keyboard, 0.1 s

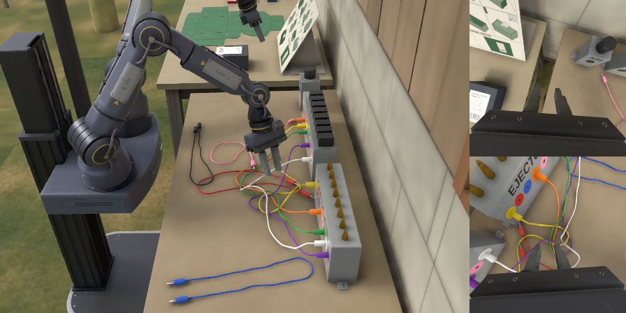R 71 833 1076, 20 94 -28, -82 0 -58, 27. L 69 712 1757, 34 94 5, 15 0 -99, 27. Base. Camera 1741, -3 59 81, 100 4 0

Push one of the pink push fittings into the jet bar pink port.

R> a6 f1 w19 e4
